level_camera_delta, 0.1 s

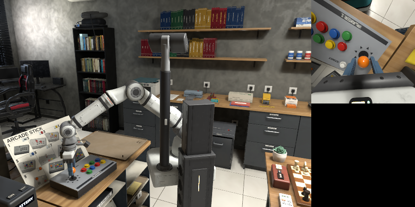R -426 634 1021, 0 100 0, 13 0 -99, 44. Base. Camera 1533, 0 27 96, 100 0 0

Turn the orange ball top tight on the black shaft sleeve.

R500499500500498501500 B500500500
